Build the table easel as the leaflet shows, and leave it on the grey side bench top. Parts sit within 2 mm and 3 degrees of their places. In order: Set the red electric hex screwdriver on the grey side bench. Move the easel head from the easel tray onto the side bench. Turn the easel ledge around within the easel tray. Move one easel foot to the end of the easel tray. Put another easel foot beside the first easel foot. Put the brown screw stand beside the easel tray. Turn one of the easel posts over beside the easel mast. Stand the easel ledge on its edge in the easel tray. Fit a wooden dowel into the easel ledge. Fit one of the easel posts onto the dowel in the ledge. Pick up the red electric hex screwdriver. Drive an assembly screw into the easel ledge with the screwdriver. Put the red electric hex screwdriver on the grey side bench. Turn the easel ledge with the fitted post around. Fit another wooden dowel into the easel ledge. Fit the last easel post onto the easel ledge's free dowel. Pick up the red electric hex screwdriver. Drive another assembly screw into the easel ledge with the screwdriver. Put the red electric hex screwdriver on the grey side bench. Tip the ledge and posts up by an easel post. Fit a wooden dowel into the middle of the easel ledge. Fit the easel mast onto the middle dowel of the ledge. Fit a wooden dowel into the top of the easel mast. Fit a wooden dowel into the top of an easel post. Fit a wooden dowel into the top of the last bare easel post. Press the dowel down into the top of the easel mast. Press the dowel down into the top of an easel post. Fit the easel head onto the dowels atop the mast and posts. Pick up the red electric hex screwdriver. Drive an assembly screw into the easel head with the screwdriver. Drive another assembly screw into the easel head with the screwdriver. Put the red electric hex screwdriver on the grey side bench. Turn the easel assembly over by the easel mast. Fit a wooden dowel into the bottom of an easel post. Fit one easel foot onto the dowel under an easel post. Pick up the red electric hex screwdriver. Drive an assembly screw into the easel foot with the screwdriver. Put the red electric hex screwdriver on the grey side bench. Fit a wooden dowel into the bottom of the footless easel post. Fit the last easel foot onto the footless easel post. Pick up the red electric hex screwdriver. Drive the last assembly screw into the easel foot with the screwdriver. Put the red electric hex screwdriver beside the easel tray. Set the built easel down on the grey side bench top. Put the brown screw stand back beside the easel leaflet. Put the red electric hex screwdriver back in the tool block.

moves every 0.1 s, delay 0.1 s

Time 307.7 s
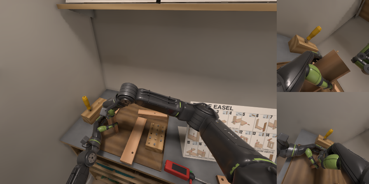C538 R469615337497600499417498556000t535565602i521542564m505541564r490537559l478537554e567588314 L459632355573500568568502427085t515503625i521402626m504403626r488403622l472404606e431634230 E487538

R533533480498487501500
R533533482498487502500
R528529485499489502500
R523524487500491501500
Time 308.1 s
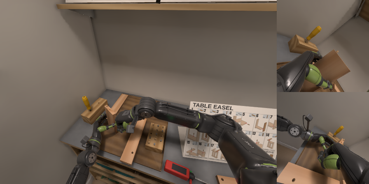C538 R483629329494600496408496539000t535565602i521542564m505541564r490537559l478537554e583594305 L458632356573500568568502427085t515503625i521402626m504403626r488403622l472404606e430634230 E487538

R517518490500493500500
R512512493499495500500
R507507496499497500500
R504504497500498500500
